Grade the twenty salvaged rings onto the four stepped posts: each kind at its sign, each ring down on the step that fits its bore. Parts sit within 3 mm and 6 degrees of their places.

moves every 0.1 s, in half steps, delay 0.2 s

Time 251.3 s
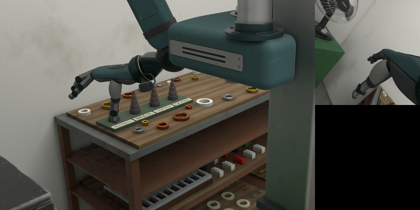C520 R458587489453588511417452529096t515488623i521606624m504606625e479471487

hold
B500500498
B500500493
B500500485
B500500477
B500500470
R501500503 B500500463
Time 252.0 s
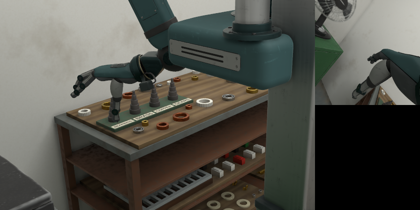C520 R459587493454588513418452532096t515488623i521606624m504606625e480471490

B500500456
B500500450
B500500445
B500500439
B500500434
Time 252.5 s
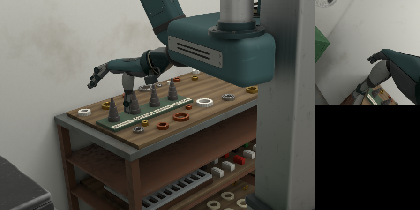C520 R468587510457588521425452546096t515488623i521606624m504606625e488471504

B500500430
B500500425
B500500422
B500500420
R502500501 B500500418
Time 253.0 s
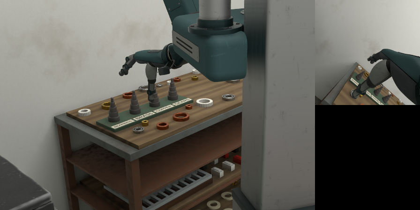C520 R487587533464588532440452564096t515488623i521606624m504606625e504471522

B500500416
B500500416
R502500501500500500500 B500500416
B500500417
B500500418
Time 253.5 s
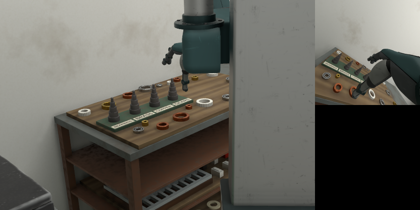C520 R516587553476588541463452580096t515488623i521606624m504606625e529471536

B500500420
B500500423
R500498500 B500500427
B500500430
B500500435
